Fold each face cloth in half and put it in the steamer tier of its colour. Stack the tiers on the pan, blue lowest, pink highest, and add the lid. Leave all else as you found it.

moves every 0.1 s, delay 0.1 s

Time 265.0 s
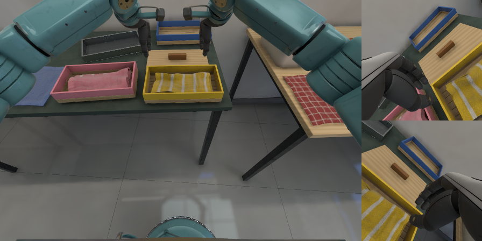C554 R521573378500600500499500600022t515528624i521566625m504565625e571542304 L471573378500600500501500400022t515472624i521434625m504435625e418542304 E500555

B505543502
B505548502
B506553502
B506557502
B506561503
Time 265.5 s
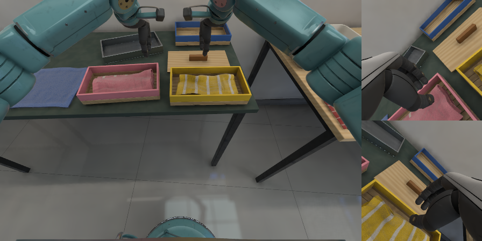C554 R521573378500600500499500600022t515528624i521566625m504565625e572542304 L471573378500600500501500400022t515472624i521434625m504435625e418542304 E500555

B507564503
B507567503
B508569503
B508571503
B508571503
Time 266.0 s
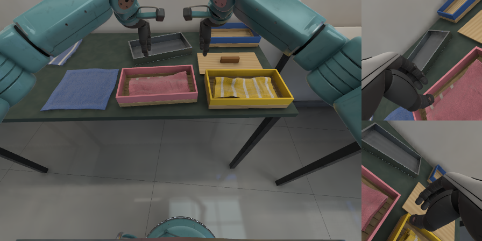C554 R521573378500600500499500600022t515528624i521566625m504565625e572542304 L471573378500600500501500400022t515472624i521434625m504435625e418542304 E500555

B507571503
B507571503
B508571503
B508569503
B507567503
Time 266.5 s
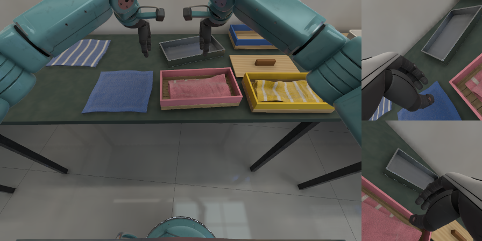C554 R521573378500600500499500600022t515528624i521566625m504565625e572542304 L471573378501600500501500400022t515472624i521434625m504435625e419542304 E500555

B507564503
B506561503
B506557503
B506552502
B505547502
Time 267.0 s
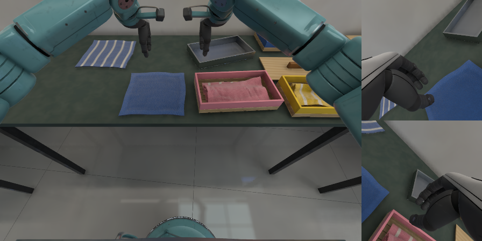C554 R521573378500600500499500600022t515528624i521566625m504565625e572542304 L471573378501600500501500400022t515472624i521434625m504435625e419542304 E500555

B505543502
B504538502
B503531501
B503525501
B502519501
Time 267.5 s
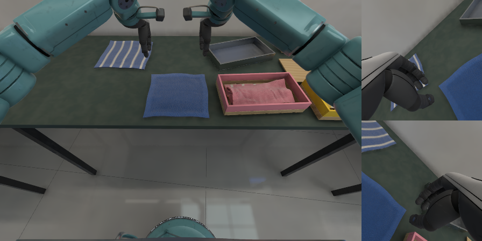C554 R521573378500600500499500600022t515528624i521566625m504565625e572542304 L471573378501600500501500400022t515472624i521434625m504435625e419542304 E500555

B501513501
hold
hold
hold
hold
